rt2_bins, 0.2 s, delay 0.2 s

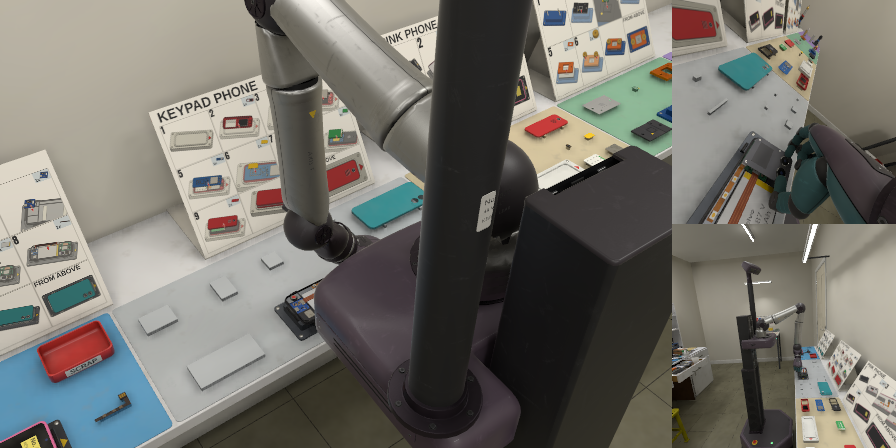R 362 -63 34, -2 -2 -100, 2 -100 2, 17, tips 17 24 107, 17 68 108, 6 44 66, -10 42 58, -21 41 53. Base. Camera -321 424 904, 64 -40 -66, -55 -84 -2

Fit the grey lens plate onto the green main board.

0 128 128 126 128 128 128 250 128 128 128 128 128 128 128 128 128 128 128 128 128 128 128 128 128 128
